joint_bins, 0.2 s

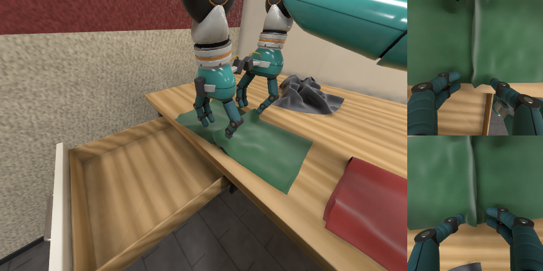R joints 58 31 -27 69 54 -105 -4, 545 -209 856, -5 9 -99, 84 54 0, 39, tips 0 -28 145, 12 28 147, -12 28 147. L joints 93 20 -90 79 86 -64 111, 460 -85 853, 9 -14 -99, -84 -54 0, 53, tips 0 36 146, 12 -34 147, -12 -34 147. Torso joints 486. Base. Head -8 40. Camera 192 -12 1052, 76 -11 -64, -14 -99 0

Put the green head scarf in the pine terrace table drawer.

134 136 123 134 140 124 135 81 128 128 128 128 128 128 128 128 128 134 133 132 134 131 124 126 114 128 128 128 128 128 128 128 128 128 128 128 128 128 128 128
